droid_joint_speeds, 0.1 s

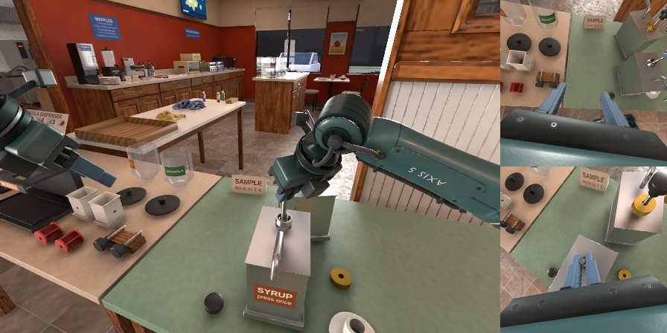R joints 89 20 -70 99 -109 85 39, 510 23 242, 43 32 -84, 60 -80 1, 9. L joints 103 89 -67 123 -81 85 20, 399 348 314, 57 -19 -80, -30 -95 1, 64. Torso joints 278. Base. Head 11 26. Camera 119 18 497, 88 17 -44, 19 -98 0

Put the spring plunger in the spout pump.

[-0.13, 0.03, -0.08, 0.04, -0.13, -0.11, 0.01, 1.00, 0.00, 0.00, 0.00, 0.00, 0.00, 0.00, 0.00, 0.41, 0.000, 0.000, 0.000, 0.00, 0.00, 0.00]
